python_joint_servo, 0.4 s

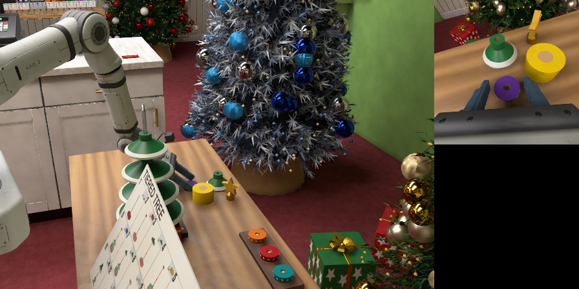R joints -29 72 92 -106 44 -20, 674 169 742, 66 -40 -64, -52 -86 0, 60. Torso joints 572. Camera 83 -911 1429, 49 77 -41, 84 -54 0
arm.servo_j([-0.504, 1.258, 1.599, -1.852, 0.764, -0.356])
arm.gripper.move(0.060)
torso.move(0.572)

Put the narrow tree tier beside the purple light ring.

arm.servo_j([-0.504, 1.090, 1.706, -1.790, 0.749, -0.440])
